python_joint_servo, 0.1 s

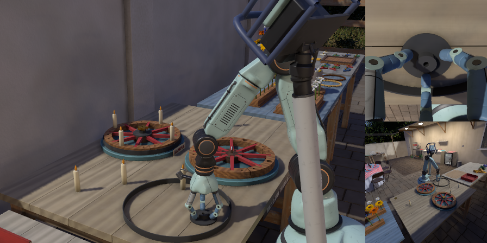R joints -26 1 136 -9 33 154, 264 135 22, 0 0 -100, -51 -86 0, 48, tips 0 -32 146, 28 16 146, -27 16 146. Torso joints 158. Base. Camera -212 1167 753, 45 -83 -34, -88 -48 1
arm.servo_j([-0.452, 0.024, 2.368, -0.158, 0.582, 2.680])
arm.gripper.move(0.048)
arm.move_thumb(0.000, -0.032, 0.146)
arm.move_index(0.028, 0.016, 0.146)
arm.move_middle(-0.027, 0.016, 0.146)
torso.move(0.158)
base.move(0.000, 0.000, 0.000)

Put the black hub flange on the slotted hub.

arm.servo_j([-0.451, 0.026, 2.372, -0.159, 0.574, 2.681])
arm.move_middle(-0.028, 0.016, 0.146)
